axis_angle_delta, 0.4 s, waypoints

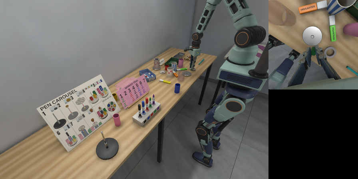R 378 -168 846, 0 -1 -100, 79 -61 1, 16. Base. Camera -34 1035 1491, 57 -57 -60, -74 -66 -8

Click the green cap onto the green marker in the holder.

position: 0.4 12.4 8.8; rotation: 0.07 0.07 1.00 5.5; gripper: 0.0
base: 0.0 0.0 0.0
